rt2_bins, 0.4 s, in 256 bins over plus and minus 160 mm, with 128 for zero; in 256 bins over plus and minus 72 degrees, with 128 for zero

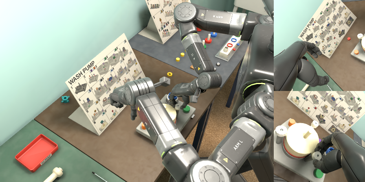R 279 0 947, 0 1 -100, 98 -20 0, 18, tips 14 29 124, 24 63 125, 6 62 125, -10 43 56, -22 42 51. L 421 251 1143, 1 0 -100, -77 64 0, 62, tips 15 -8 124, 24 -85 125, 7 -85 125, -10 -41 66, -22 -39 60. Base. Camera 170 861 1927, 23 -65 -72, -94 -34 1

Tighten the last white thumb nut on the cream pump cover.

0 128 128 128 128 128 118 202 125 116 131 129 134 130 128 133 130 128 128 128 128 128 128 128 128 128 128 128 128 89 128 128 128 128 128 128 128 128 128 128 128 128 128 128 128 128 128 128
